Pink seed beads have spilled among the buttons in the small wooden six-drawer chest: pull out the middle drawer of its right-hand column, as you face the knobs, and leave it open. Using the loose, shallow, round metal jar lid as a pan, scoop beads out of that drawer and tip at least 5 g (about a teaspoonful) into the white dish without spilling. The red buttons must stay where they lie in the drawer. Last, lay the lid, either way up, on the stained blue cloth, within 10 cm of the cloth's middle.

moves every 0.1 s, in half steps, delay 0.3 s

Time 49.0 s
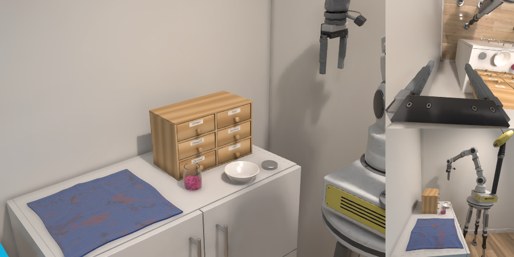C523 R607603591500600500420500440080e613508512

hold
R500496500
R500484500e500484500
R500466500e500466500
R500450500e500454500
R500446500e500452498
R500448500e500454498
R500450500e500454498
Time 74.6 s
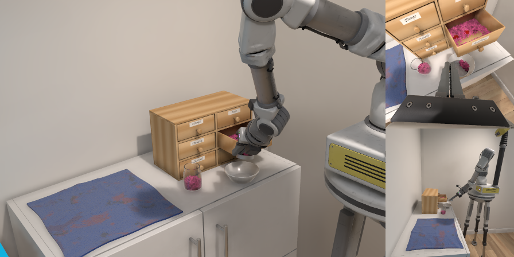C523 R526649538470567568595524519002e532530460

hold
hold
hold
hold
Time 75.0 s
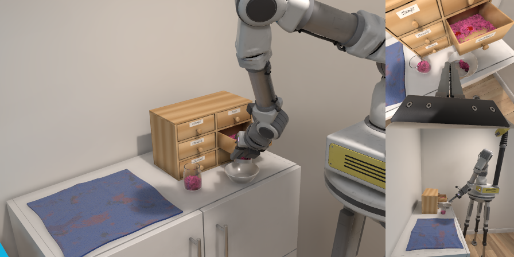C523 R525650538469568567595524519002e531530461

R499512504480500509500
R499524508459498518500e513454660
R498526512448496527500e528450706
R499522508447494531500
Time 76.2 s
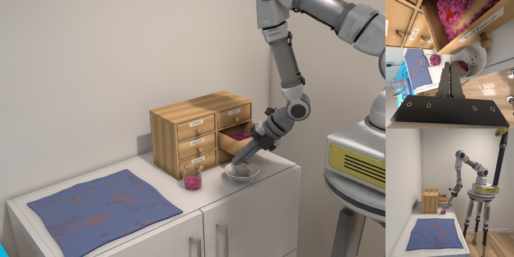C523 R526656541428568513569572500002e551529532

R517490509468504552500
R519490509468506550500
R521492511467510548500
R521492511463512545500
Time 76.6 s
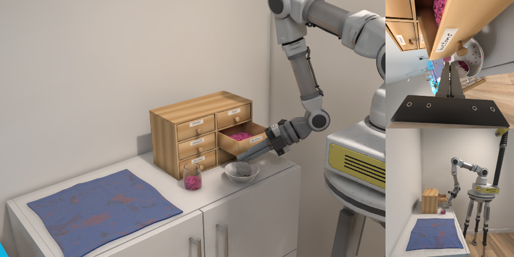C523 R530654543409541499540590482002e566546551

R520496513458512540500
R518498513459512534500
R513500510472508522500e569548522
R506500503488504510500
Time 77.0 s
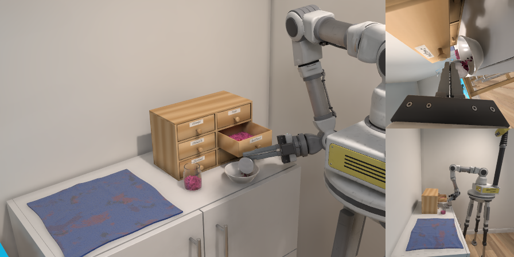C523 R533653545401511500510590457002e580564561

hold
R498500498
hold
hold
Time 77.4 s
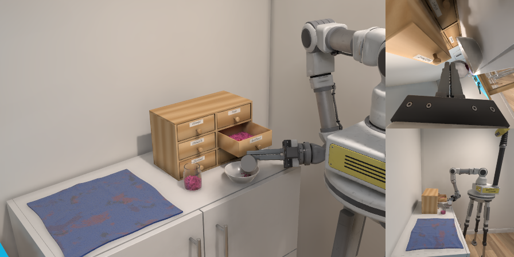C523 R535653546400500503499584446002e589570564

hold
hold
hold
R500498500503500496500
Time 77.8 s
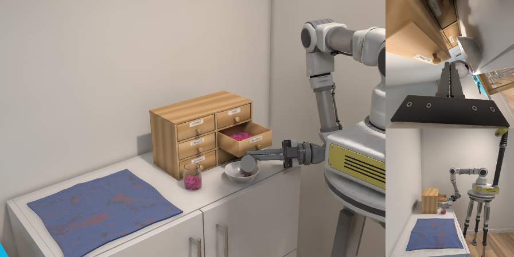C523 R535653546400501503499584446002e589570564

R499482496520500485500
R498462490537500471500
R496444489539504465500
R495430493532510464500
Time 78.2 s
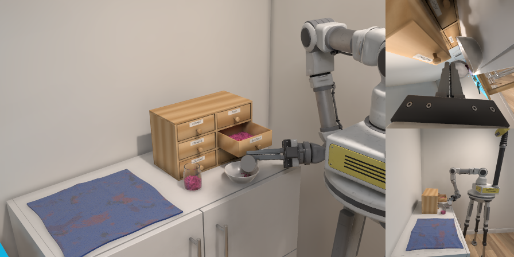C523 R535652546400504503502587450002e587566563

R491420507515516466500
R487416520503522468500
R477428543492528471500
R469450558486530472500
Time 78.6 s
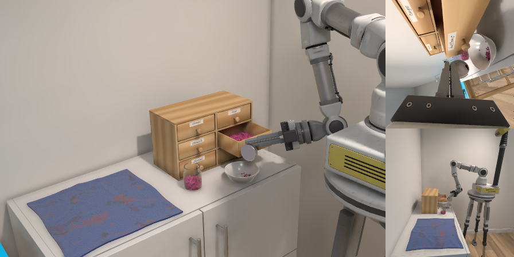C523 R534639545404527512522592468002e581540557

R464486567485528476500
R466518564489526480500
R477548549492518487500
R485560530495510491500
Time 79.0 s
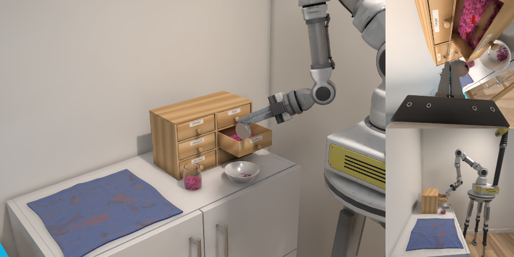C523 R528628555415546526532584457002e579514542

R494544513
hold
R500502500500502500500
hold
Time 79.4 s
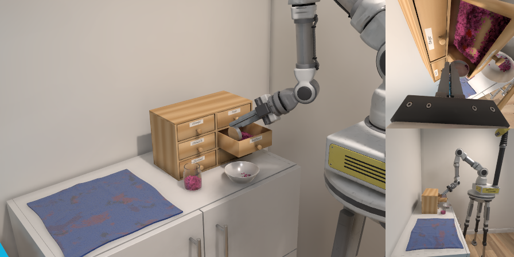C523 R525637562421552531534580451002e575517542

hold
hold
hold
R502518500498500502500
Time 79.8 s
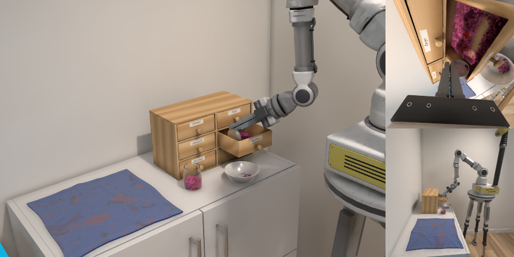C523 R525638562421553532533580451002e573519543

R504536503495502503500
R513534508
R522518515
R533506521
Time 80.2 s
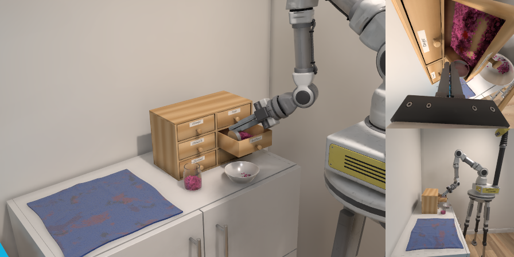C523 R525642562421552532532580449002e573523545

R538504528498500500500
R542502528
R542500530
R540500528
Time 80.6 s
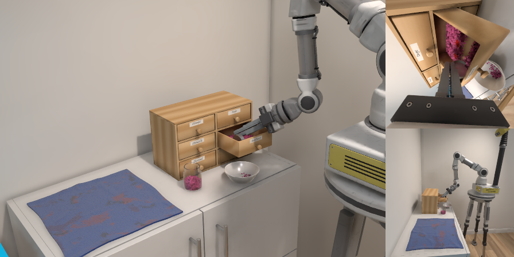C523 R531644566421552531532580448002e577526549

R540500528
R535500523
R527500520503500496500
R518500515513500484500
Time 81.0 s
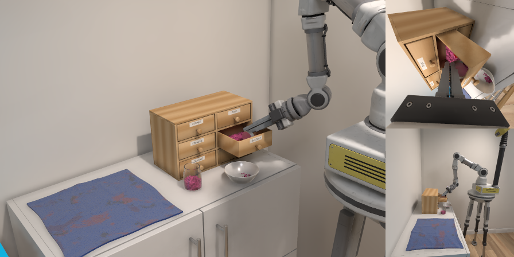C523 R539644572421552531532579448002e582526551

R513498510523500469500
R509500505528500460500
R508500503528500458500
R504502503528502458500
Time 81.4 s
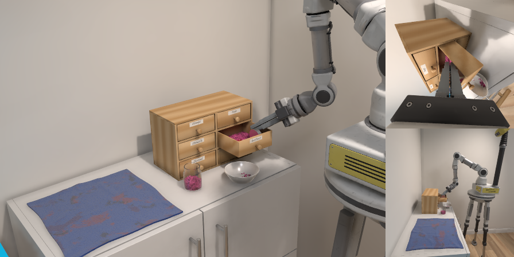C523 R543644575426557535540579454002e581522549

R498504500528502458500
R495504495530502458500
R491504493531500456500
R491502493531500456500
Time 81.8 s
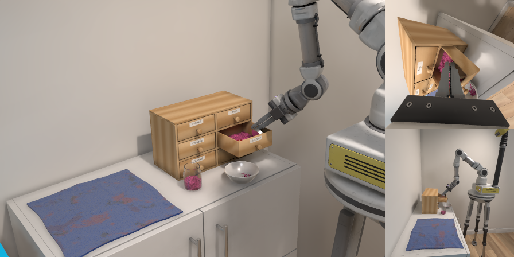C523 R544644576444568548562572469002e568517537

R491496495528500458500
R493490495530502458500
R491484495530502458500
R487478492528502458500
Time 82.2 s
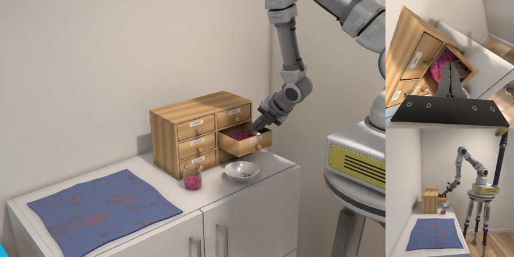C523 R542644574464570561581556483002e550517519

R482472487528502462500
R478466485523500467500
R479462479518500474500
R482472461508496487500
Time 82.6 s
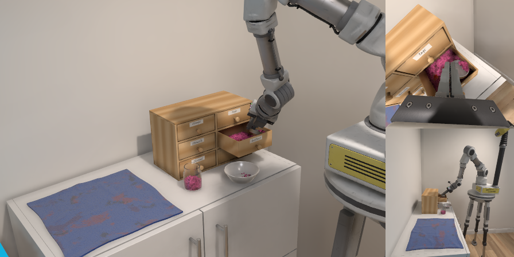C523 R540640573483564575594534491002e536521494

R483488439501492496500
R484498427496488499500
R483502423496486501500
R483506421494486501500
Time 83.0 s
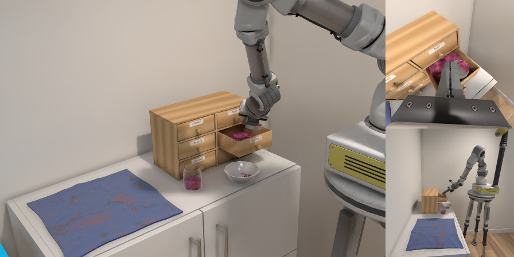C523 R536635565488560579597524496002e534522475

R483510425494488501500e511486463
R480516428494488501500e509492467
R479524434494486501500e502504472
R476536444494486501500e492516483
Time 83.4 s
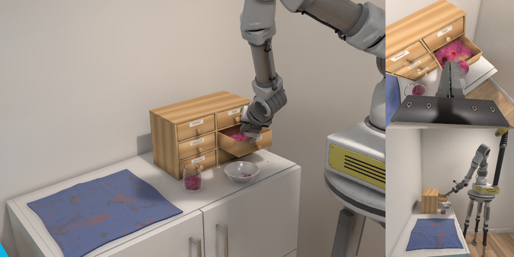C523 R533636550481563575597525504002e537518466

R474544460494486501500
R472554482494486501500
R476556496494486501500
R486540502
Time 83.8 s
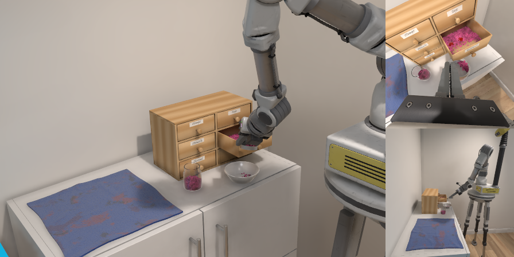C523 R528642538474566571596525512002e536521462

R494516501496496499500
hold
hold
hold
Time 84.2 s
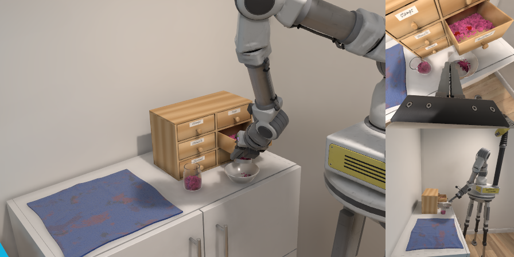C523 R525650538469568567595526517002e532528466

hold
hold
hold
hold
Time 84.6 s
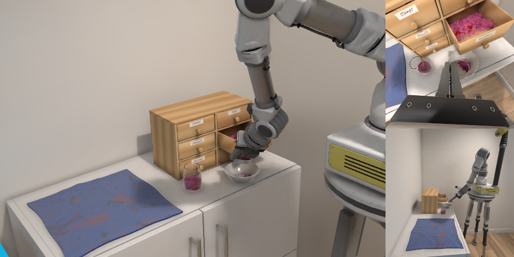C523 R525650538469568566595526517002e532527467

hold
R499512504480500509500
R499524508461500518500
R498526512448496527500
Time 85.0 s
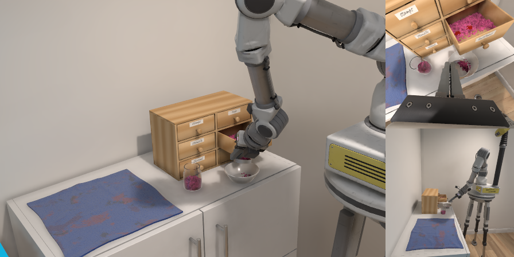C523 R525650538469568566595526517002e532527467

R499522508447492531500
R501518506450488535500
R505514507454486538500e576512683
R507508505457486542500
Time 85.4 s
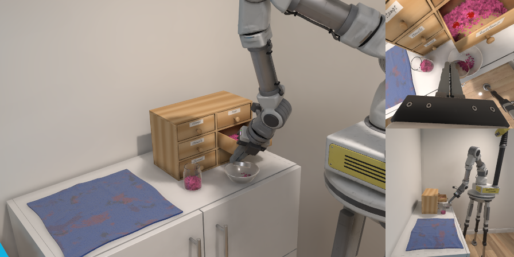C523 R525655540457579544589544508002e537521497

R509502505461486545500
R509498505463488547500
R511494506464490549500
R515492508466494552500
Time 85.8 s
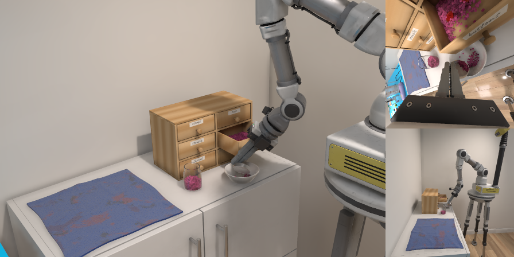C523 R526657541434573517574567500002e551526530

R517490509468500554500
R517488509468504552500
R519488509468506552500
R521492511465508547500
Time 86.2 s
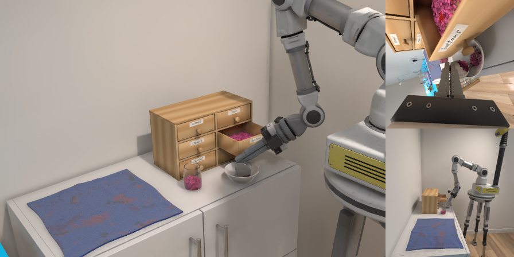C523 R528655543413549500548586484002e567541550

R521494511461512545500
R521496511460512541500
R519498511460512537500
R513500508472508522500
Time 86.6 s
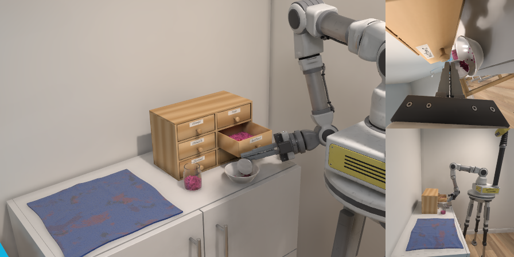C523 R532653545402518498517590461002e581559561

hold
hold
hold
hold
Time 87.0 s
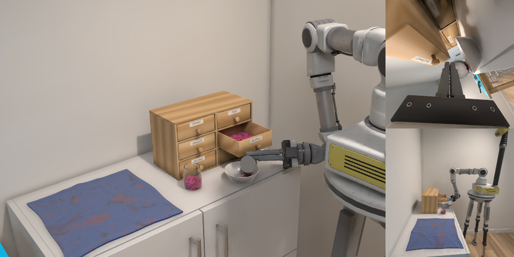C523 R535653546400500502499582443002e590570564

hold
R499480494520500485500
R498456490539502471500
R496434489542504464500e451362473
